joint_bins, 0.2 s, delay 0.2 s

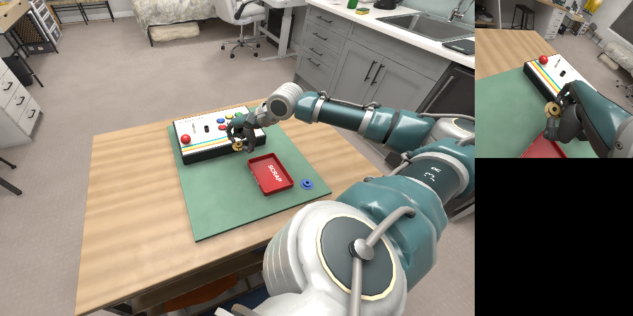R joints 101 117 -107 116 84 -47 13, 357 -473 89, 4 17 -98, 98 -19 0, 19, tips 17 22 107, 17 70 108, 6 44 65, -10 41 58, -22 41 52. Torso joints 673. Head -56 47. Camera 94 -72 559, 38 -56 -74, -83 -55 0

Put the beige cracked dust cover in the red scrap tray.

125 149 124 134 135 132 108 13 128 128 128 128 128 128 128 128 128 128 128 128 128 128 128 128 128 128
